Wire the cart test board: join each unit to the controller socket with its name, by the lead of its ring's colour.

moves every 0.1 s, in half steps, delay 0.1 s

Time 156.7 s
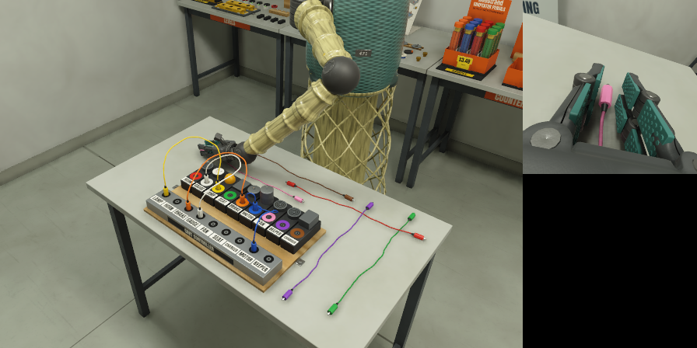C537 R441750628428531562565500576026e560644565

hold
R502492501
R502456501
R500424500
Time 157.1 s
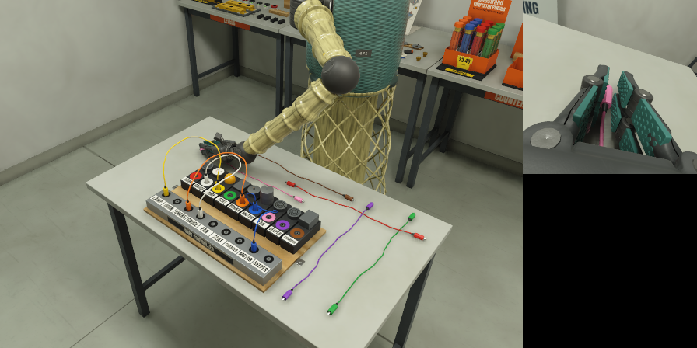C537 R441750628428531562565500576014e560643565

R502440501
R502478501
hold
hold
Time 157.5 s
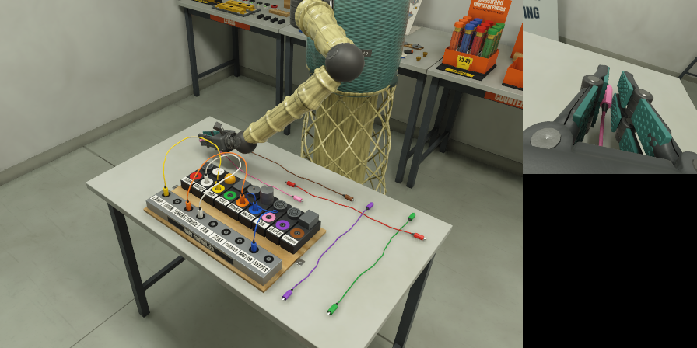C537 R442739628428531561565500576014e562634565

hold
hold
R502498501
R502500501
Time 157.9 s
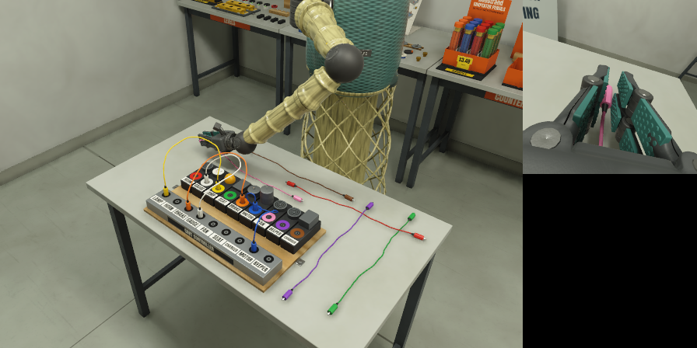C537 R442739628428531562565500576014e562634565

hold
hold
hold
Re495496497
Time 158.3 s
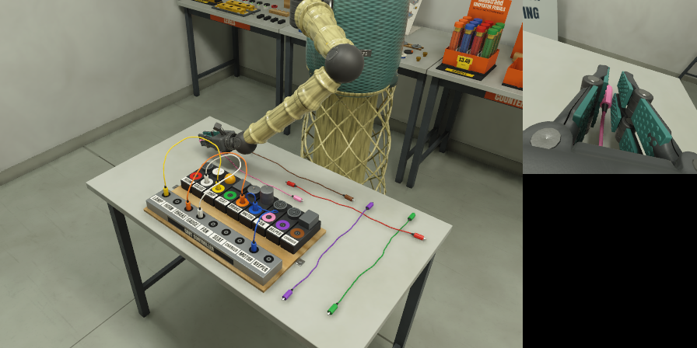C537 R442739628428531562565500576014e562634565

hold
hold
hold
hold
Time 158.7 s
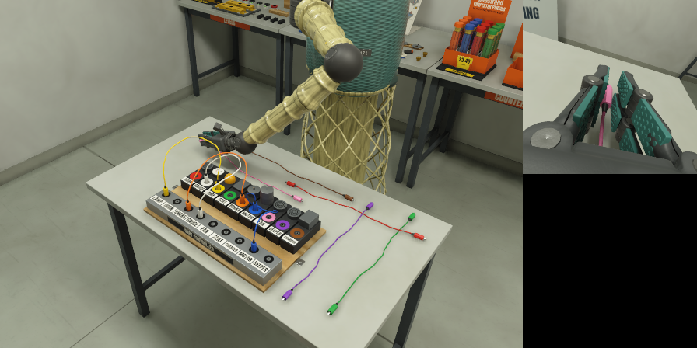C537 R442739628428531562565500576014e561633565

R503460499498496499500e422396500
R505420498496494496500e430348506
R513392495492490489500e499348520
R531382495492486489500e556368532
